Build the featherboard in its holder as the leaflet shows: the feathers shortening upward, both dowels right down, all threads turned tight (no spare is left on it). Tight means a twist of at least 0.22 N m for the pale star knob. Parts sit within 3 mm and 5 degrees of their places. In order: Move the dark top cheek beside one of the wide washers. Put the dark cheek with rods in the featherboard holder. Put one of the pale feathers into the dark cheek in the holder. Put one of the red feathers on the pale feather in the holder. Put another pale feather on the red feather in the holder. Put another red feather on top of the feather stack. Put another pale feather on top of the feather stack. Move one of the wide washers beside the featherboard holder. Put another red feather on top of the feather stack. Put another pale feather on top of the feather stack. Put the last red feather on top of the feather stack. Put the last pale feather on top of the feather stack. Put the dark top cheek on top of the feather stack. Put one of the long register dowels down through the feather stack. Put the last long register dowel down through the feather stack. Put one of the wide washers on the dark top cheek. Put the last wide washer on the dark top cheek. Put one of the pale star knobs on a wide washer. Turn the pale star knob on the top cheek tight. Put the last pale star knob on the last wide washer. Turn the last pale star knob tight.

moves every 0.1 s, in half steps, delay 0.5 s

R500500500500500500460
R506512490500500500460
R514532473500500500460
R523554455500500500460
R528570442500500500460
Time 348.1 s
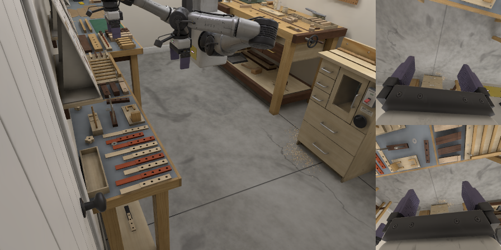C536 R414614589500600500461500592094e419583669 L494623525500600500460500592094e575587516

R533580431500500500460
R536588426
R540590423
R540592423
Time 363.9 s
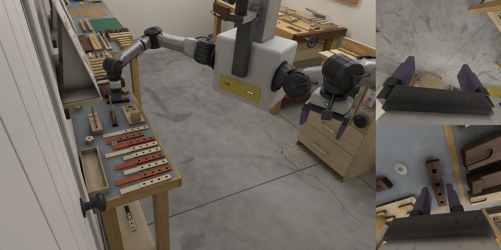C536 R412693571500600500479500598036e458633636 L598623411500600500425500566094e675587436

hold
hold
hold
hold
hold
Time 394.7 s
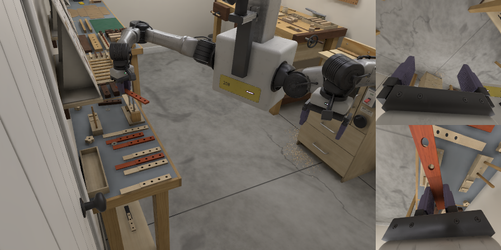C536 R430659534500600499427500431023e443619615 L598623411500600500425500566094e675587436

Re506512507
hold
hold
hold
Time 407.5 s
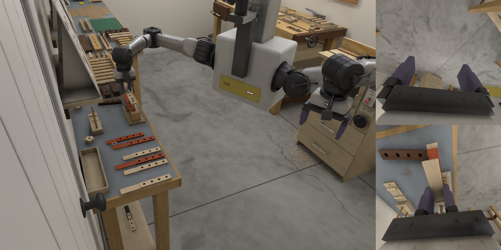C536 R428676558500600500592500540023e456632634 L598623411500600500425500566094e675587436

hold
hold
R500502500500500500510
R500502500500500500509
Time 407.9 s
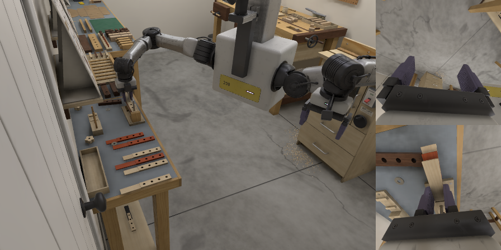C536 R428688558500600500592500540023e456633634 L598623411500600500425500566094e675587436

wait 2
R500500500
hold
R500484500502502501500
R500460500
R496432500500508500500
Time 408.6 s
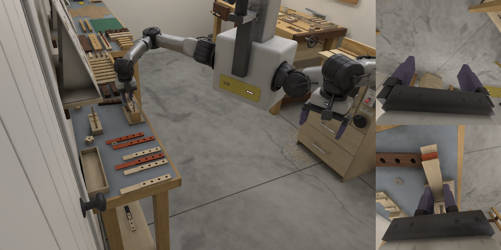C536 R428688558500600499592500540028e456633634 L598623411500600500425500566094e675587436

R492412503500518500500
R489410500500530500500
R490422494500538500500
R495440479500544500500
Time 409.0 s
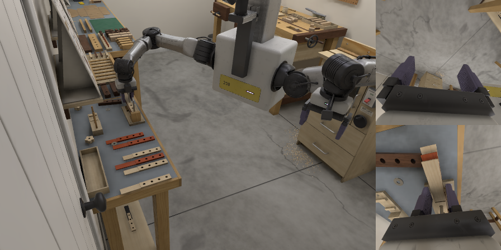C536 R428688558500600500592500540032e456633634 L598623411500600500425500566094e675587436

R504454461501546498500
R516466437501548498500
R524476415500548500500
R533488393500548500500e448444418
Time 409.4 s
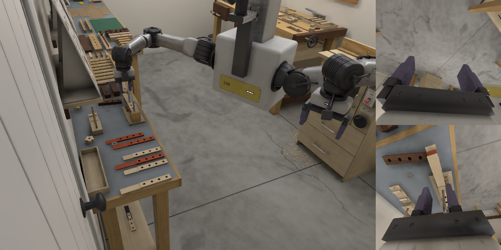C536 R427673558499600500595501531032e456632634 L598623411500600500425500566094e675587436

R535500376500548500500e445438399
R532508369500546500500e448438385
R530520368500544500500e455446373
R526524366497542501500e463456368
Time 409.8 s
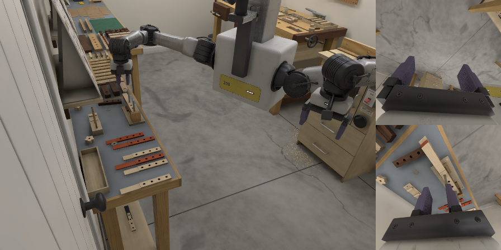C536 R427661551500600500600500496032e451627628 L598623411500600500425500566094e675587436

R522532367498540499500e472468363
R517536367498538499500e481480362
R513540368498536499500e490490361
R511542367497536501500
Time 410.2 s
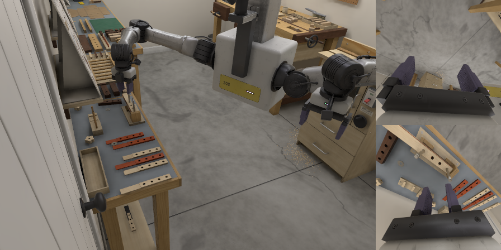C536 R433660530500600501594500467032e440615608 L598623411500600500425500566094e675587436

R509544366499536502500
R507546370499536502500
R505546371498536499500
R502544383498532499500
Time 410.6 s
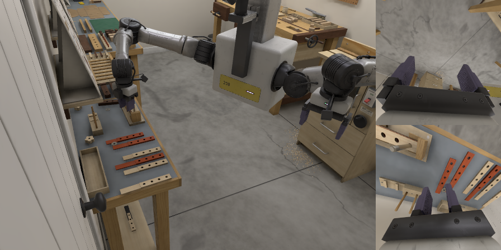C536 R438666500500600501579500438032e434607580 L598623411500600500425500566094e675587436

R501542397497528501500
R502536423497520501500
R500530451499514502500
R497522475
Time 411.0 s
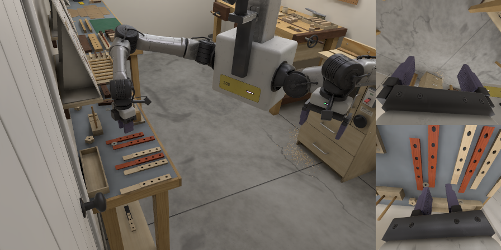C536 R440673476500600501563501422032e435609552 L598623411500600500425500566094e675587436

hold
hold
hold
hold
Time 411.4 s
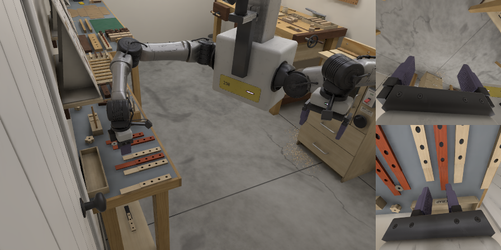C536 R442682454500600500545500411032e441615531 L598623411500600500425500566094e675587436

hold
hold
hold
R500534500500504500500
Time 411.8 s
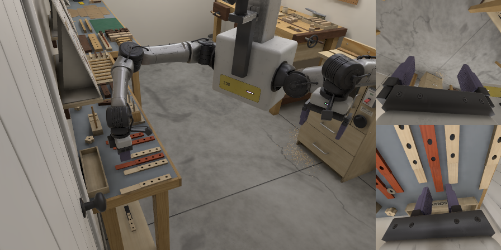C536 R442686449500600501541501409032e442617527 L598623411500600500425500566094e675587436

R499564502500506500500
R501572503
R501550503
R500526500
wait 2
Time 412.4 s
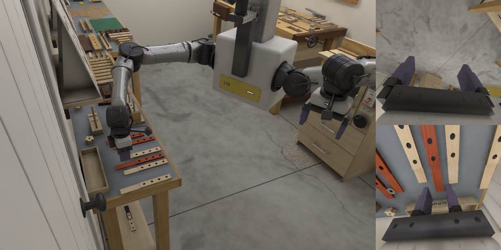C536 R441687449500600500540500408032e442618527 L598623411500600500425500566094e675587436

hold
R500500500500500500468
hold
hold
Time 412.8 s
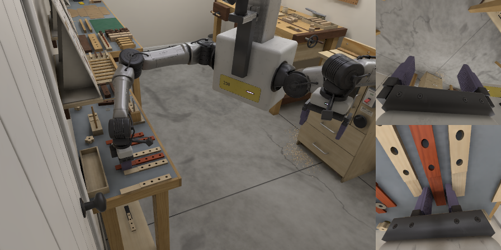C536 R442699449500600501539501408032e442624526 L598623411500600500425500566094e675587436

hold
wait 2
R499490502e500488500
R500472504500502500500
R497454518498508499500
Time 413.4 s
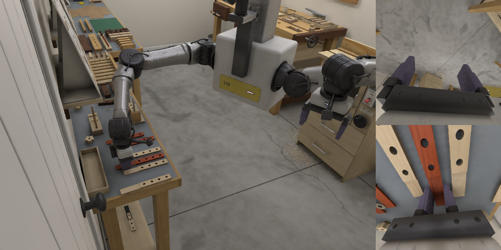C536 R441699449500600500539500408024e442624526 L598623411500600500425500566094e675587436

R493448540500516500500
R488446570500526500500
R486446597501536498500
R483444616501544498500
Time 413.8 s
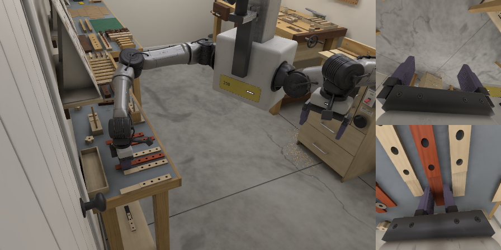C536 R442698449500600500539501408023e442624526 L598623411500600500425500566094e675587436

R481444626503548499500
R482444630503550499500e485462634
R482444630501550498500e494468637
R482442630500550500500
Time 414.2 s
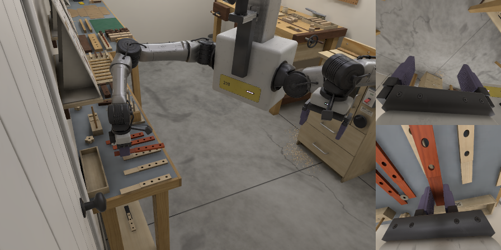C536 R440687459499600499525500403023e439616535 L598623411500600500425500566094e675587436

R482440630503548499500
R484442629503548499500
R484446631501550498500
R482458635501552498500
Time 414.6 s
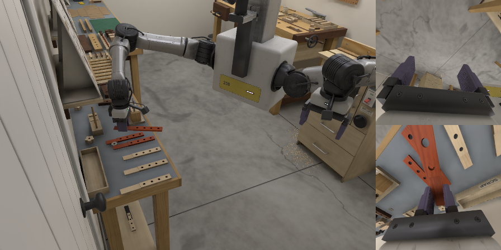C536 R437677482500600500496500400023e433608560 L598623411500600500425500566094e675587436

R481476638503556499500
R481494638503558499500
R483510639502558501500
R484520631502556501500
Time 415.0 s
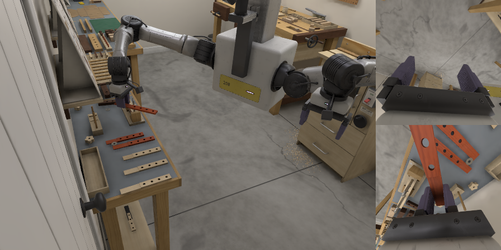C536 R433663511500600499459499409023e435606589 L598623411500600500425500566094e675587436

R485526612503550499500
R487528583501538498500
R489528556500524500500
R495520530502512501500
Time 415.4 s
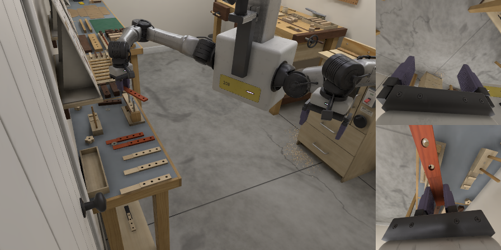C536 R429659535500600499431500428023e443617616 L598623411500600500425500566094e675587436

R498510512
hold
hold
hold
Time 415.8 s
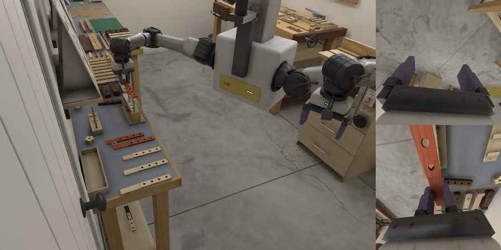C536 R427663558501600499410500456023e455632633 L598623411500600500425500566094e675587436

hold
R500500500
hold
hold
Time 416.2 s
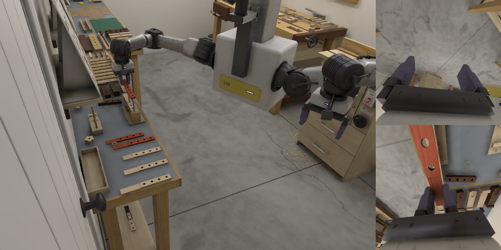C536 R426666562500600500408500460023e458635636 L598623411500600500425500566094e675587436

R500504500
R500510500
R502512501
R502510501
R500506500
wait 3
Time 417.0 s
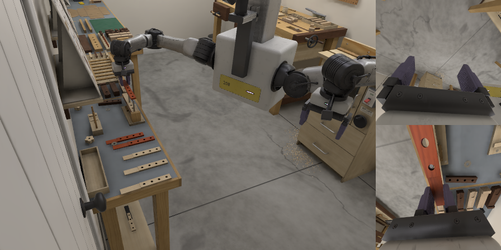C536 R426667562500600500408500460023e458635636 L598623411500600500425500566094e675587436

R500524500
R500550500
R500568500
R500568500
R500556500
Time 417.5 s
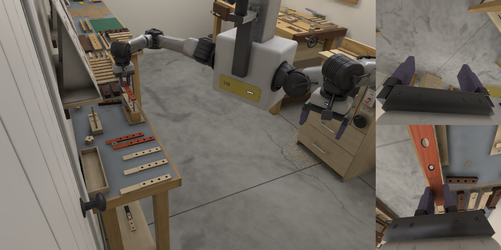C536 R426669562500600500408500460023e458635636 L598623411500600500425500566094e675587436

R500540500
R500520500
R500506500
hold
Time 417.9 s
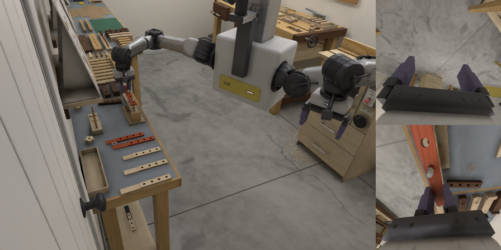C536 R426675562500600500408501460023e458635637 L598623411500600500425500566094e675587436

hold
R500502500500502500510
R500502500500502500509
R500502500500500500500
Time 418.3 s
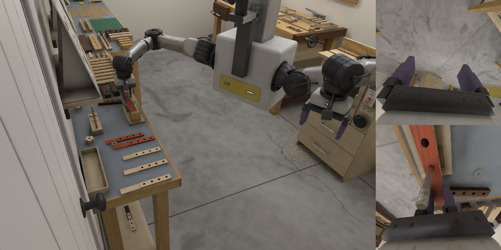C536 R426686562500600500408500460023e458635637 L598623411500600500425500566094e675587436

hold
hold
hold
R501486498500498500500
R499462497500494500500
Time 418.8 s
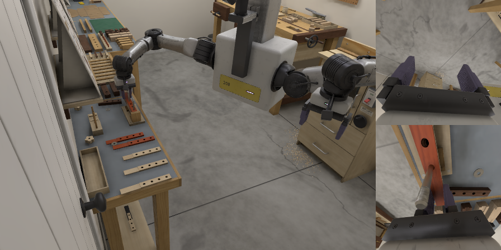C536 R426686562500600500408500461023e459635637 L598623411500600500425500566094e675587436

R498434489500482500500
R499416476500466500500
R503412458500452500500
R510424446500448500500
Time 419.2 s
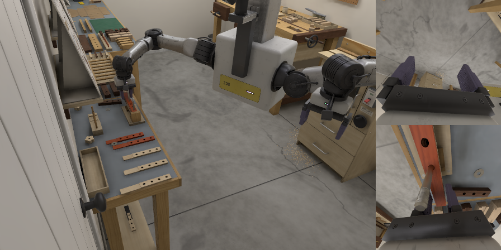C536 R426686562500600500408500461032e459635637 L598623411500600500425500566094e675587436

R521442429500446500500
R529462408500446500500
R536482392500448500500
R537498377500452500500e444434395
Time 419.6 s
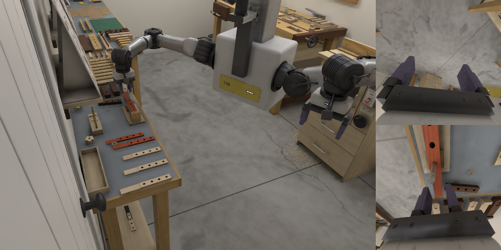C536 R426674560500600500414500449032e457633635 L598623411500600500425500566094e675587436

R536508368500456500500
R533514365500460500500
R530522366498464499500
R527526365498466499500
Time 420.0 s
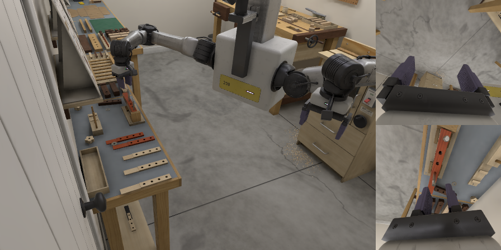C536 R429662548500600500435500424032e448624625 L598623411500600500425500566094e675587436

R524526366498468499500e483476356
R520526364498470499500
R516528365498470499500
R516530365498472499500
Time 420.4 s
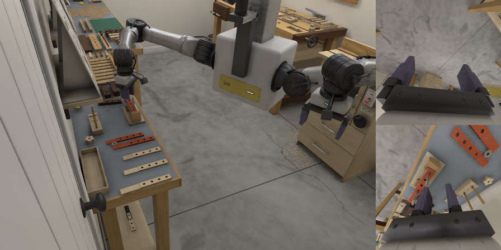C536 R436662523500600501464501407032e437612601 L598623411500600500425500566094e675587436

R516530365497472501500
R514530364497472501500
R512530363499472502500
R510530362499472502500
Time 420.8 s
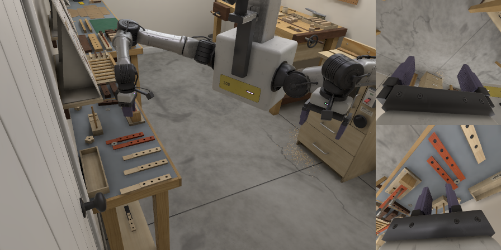C536 R442667492500600501490501400032e433607572 L598623411500600500425500566094e675587436

R510530364497474501500
R511532367497474501500
R509530377499476502500
R507528393499480502500
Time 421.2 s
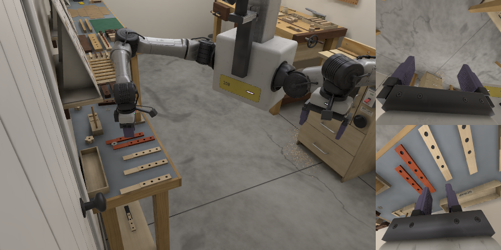C536 R446673464501600500511500401032e436610544 L598623411500600500425500566094e675587436

R503524420497486501500
R499522448497490501500
R495518474
R495510492
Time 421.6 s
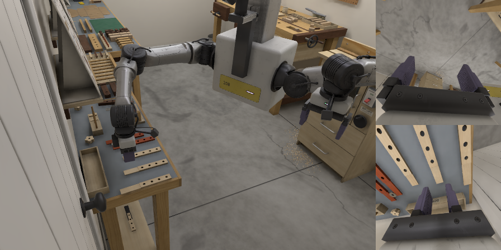C536 R448679440501600500528500404032e448618517 L598623411500600500425500566094e675587436

R494502498499500502500
hold
hold
hold
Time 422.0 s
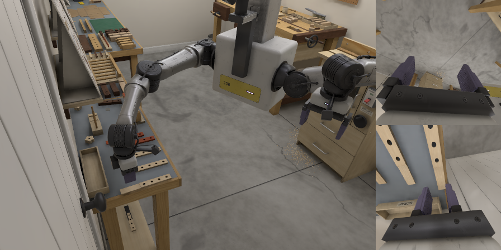C536 R450685419501600500542500409032e464627499 L598623411500600500425500566094e675587436

hold
hold
R500532500500504500500
R501562503500506500500
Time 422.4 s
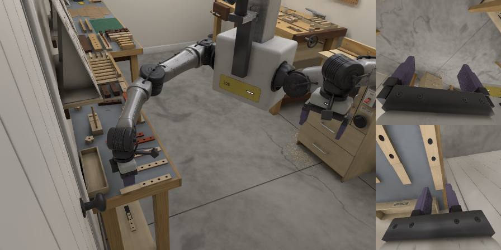C536 R450686418500600500542500409032e466628497 L598623411500600500425500566094e675587436

R503572503
R500550500
R499526497
hold
hold
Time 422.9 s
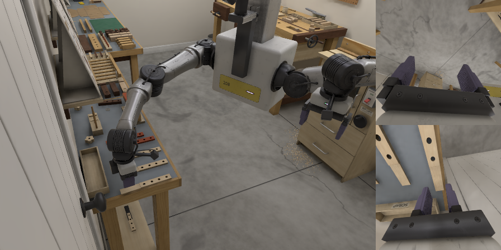C536 R450690418500600500541500409032e466629497 L598623411500600500425500566094e675587436

hold
R500500500500500500468
hold
hold
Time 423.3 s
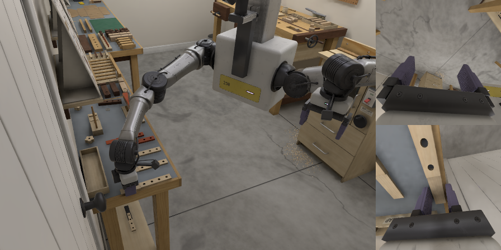C536 R450699418500600500540500408032e468636496 L598623411500600500425500566094e675587436

hold
hold
hold
R499498502
R499484508500502500500
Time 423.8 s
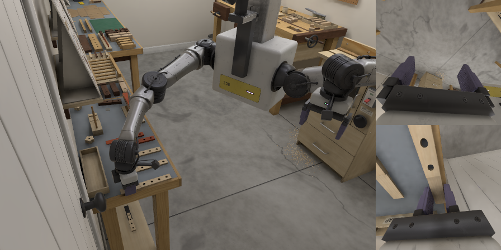C536 R450699418500600500540500408024e468636496 L598623411500600500425500566094e675587436

R497470518500504500500
R490468541500510500500
R487472568500516500500e423452571 Le500500500
R483474600501524498500
R479470621501528498500
R477470632501532498500
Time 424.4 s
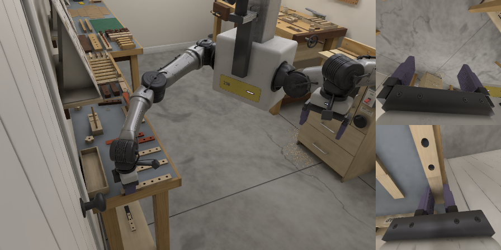C536 R450698419500600500540500408023e467635497 L598623411500600500425500566094e675587436

R478468635501532498500
R480466636503534499500
R477464637503534499500
R477464637501536498500e467466635
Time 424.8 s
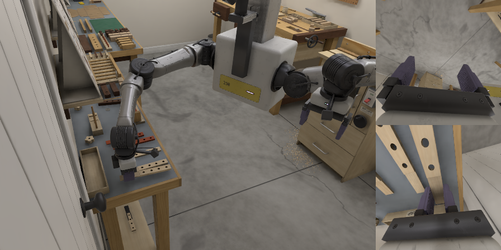C536 R448692428499600500532500405023e453625511 L598623411500600500425500566094e675587436

R477462637501536498500e477470637
R478458635503538499500e488476637
R477454631503538499500e497486636
R478448629501542498500e507492638
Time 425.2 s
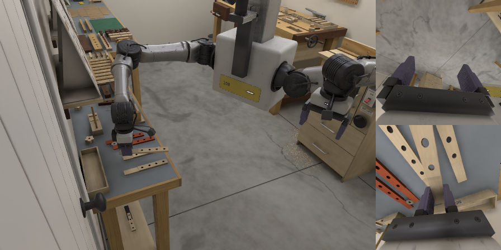C536 R443685458499600499507499400023e438616537 L598623411500600500425500566094e675587436

R479442627500546500500
R478444629502552501500
R478452629503554499500
R477468632501556498500
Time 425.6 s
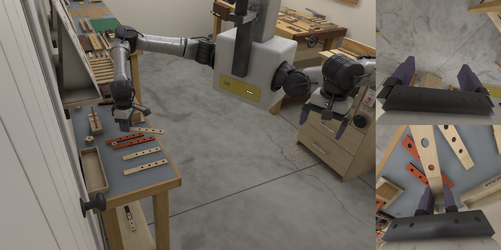C536 R439677486500600500482500402023e433610565 L598623411500600500425500566094e675587436

R477484637501556498500
R476500639503554499500
R477508637503550499500
R479514621502542501500
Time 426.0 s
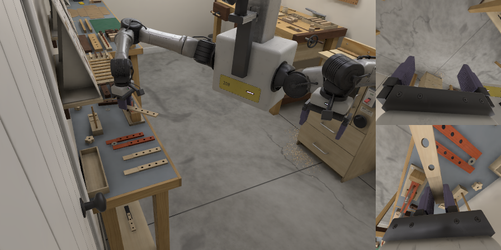C536 R435667508500600499456499410023e435610593 L598623411500600500425500566094e675587436

R483516600502534501500
R486518570502524501500
R490518543500516500500
R495512519
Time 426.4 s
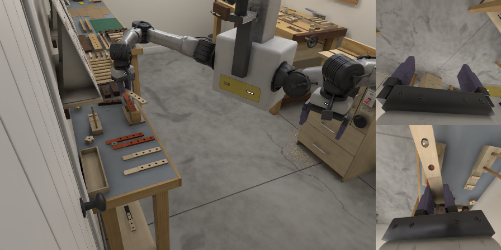C536 R431661535500600499426500433023e445621619 L598623411500600500425500566094e675587436

hold
hold
R500500500
hold
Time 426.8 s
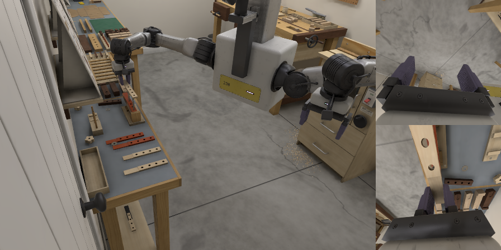C536 R427665559500600500409500458023e456632634 L598623411500600500425500566094e675587436

hold
hold
R498502499
R498504499
R500506500
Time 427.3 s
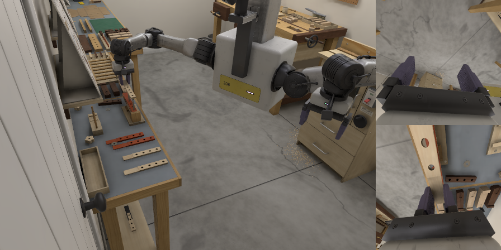C536 R426666562500600500408500460023e458634636 L598623411500600500425500566094e675587436

R500508500
R500510500
R500510500
hold
hold
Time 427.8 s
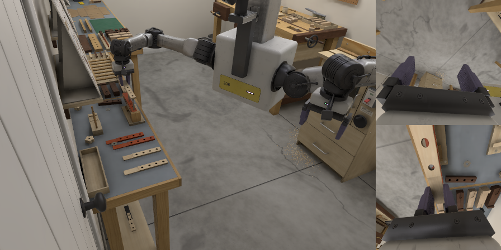C536 R426667562500600500408500460023e458634636 L598623411500600500425500566094e675587436

hold
R500522500e501508498
R500546500e504512501
R502560501
